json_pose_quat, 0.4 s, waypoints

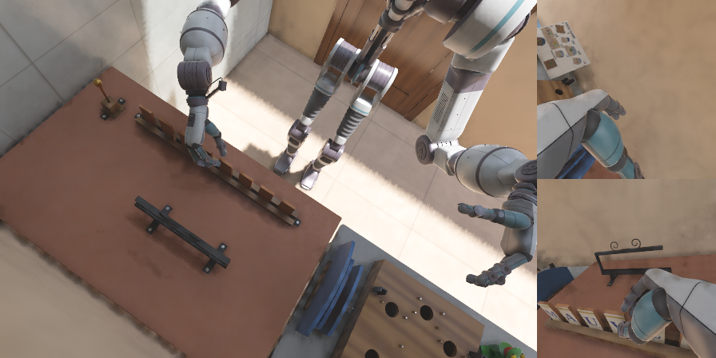R 579 -258 106, 4 67 -74, 100 -6 -1, 20, tips 22 37 153, 30 77 155, 6 77 155. L 582 365 433, 59 -81 -7, -79 -59 16, 119, tips 21 13 152, 30 -130 154, 6 -130 154. Base. Camera 911 -35 977, -38 -5 -92, -48 86 15
{"right": {"position": [0.579, -0.258, 0.106], "rotation": [0.247, -0.682, -0.638, -0.258], "gripper": 0.020, "thumb": [0.022, 0.037, 0.153], "index": [0.030, 0.077, 0.155], "middle": [0.006, 0.077, 0.155]}, "left": {"position": [0.582, 0.365, 0.433], "rotation": [0.359, 0.676, -0.278, 0.581], "gripper": 0.119, "thumb": [0.021, 0.013, 0.152], "index": [0.030, -0.130, 0.154], "middle": [0.006, -0.130, 0.154]}, "base": [0.000, 0.000, 0.000]}

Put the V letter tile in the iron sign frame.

{"right": {"position": [0.580, -0.232, 0.078], "rotation": [0.246, -0.682, -0.638, -0.258], "gripper": 0.006, "thumb": [0.021, 0.043, 0.153], "index": [0.030, 0.067, 0.155], "middle": [0.006, 0.070, 0.155]}}
